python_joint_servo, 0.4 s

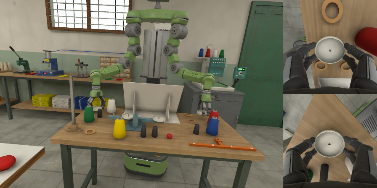R joints 28 -10 44 45 151 96 -15, 422 -378 31, -1 0 -100, -75 66 1, 72, tips 19 -45 147, 18 43 147, -18 43 147, -18 -45 147. L joints 48 -25 45 66 147 104 -73, 298 443 54, 0 1 -100, 99 14 0, 71, tips 19 44 147, 18 -43 147, -18 -44 147, -18 45 147. Torso joints 833. Base. Camera 1458 158 452, -95 -17 -25, -19 98 6
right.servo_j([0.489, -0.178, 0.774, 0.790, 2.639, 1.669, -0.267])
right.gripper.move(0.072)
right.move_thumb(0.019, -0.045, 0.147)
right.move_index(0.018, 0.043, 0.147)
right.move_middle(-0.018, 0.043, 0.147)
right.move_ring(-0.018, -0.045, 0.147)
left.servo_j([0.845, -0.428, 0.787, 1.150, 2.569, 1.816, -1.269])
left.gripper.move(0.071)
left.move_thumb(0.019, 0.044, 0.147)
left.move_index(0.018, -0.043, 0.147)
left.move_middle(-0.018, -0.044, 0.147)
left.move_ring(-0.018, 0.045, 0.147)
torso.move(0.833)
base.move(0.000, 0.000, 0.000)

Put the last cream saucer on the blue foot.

right.servo_j([0.434, -0.178, 0.872, 0.801, 2.574, 1.812, -0.381])
right.gripper.move(0.057)
right.move_thumb(0.019, -0.038, 0.147)
right.move_index(0.018, 0.030, 0.146)
right.move_middle(-0.018, 0.030, 0.146)
right.move_ring(-0.018, -0.029, 0.146)
left.servo_j([0.584, -0.412, 0.891, 1.186, 2.452, 2.048, -1.071])
left.gripper.move(0.057)
left.move_thumb(0.019, 0.036, 0.147)
left.move_index(0.018, -0.030, 0.146)
left.move_middle(-0.018, -0.031, 0.146)
left.move_ring(-0.018, 0.031, 0.146)
